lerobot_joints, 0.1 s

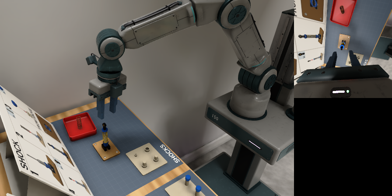R joints 2 35 -18 76 12 65 55, 652 -136 1015, 10 -2 -100, -96 -25 -9, 40. Torso joints 480. Base. Camera 942 448 1517, -50 -65 -57, -81 59 4
{"j1.pos": 2.1, "j2.pos": 35.1, "j3.pos": -17.6, "j4.pos": 76.2, "j5.pos": 11.8, "j6.pos": 64.8, "j7.pos": 55.0, "grip.pos": 36, "t1.pos": 480.2, "forward.pos": 0.0, "left.pos": 0.0, "turn_left.pos": 0.0}

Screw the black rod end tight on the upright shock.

{"j1.pos": 0.5, "j2.pos": 28.0, "j3.pos": -17.8, "j4.pos": 87.1, "j5.pos": 11.6, "j6.pos": 52.8, "j7.pos": 53.8, "grip.pos": 44, "t1.pos": 480.2, "forward.pos": 0.2, "left.pos": 0.0, "turn_left.pos": 0.0}
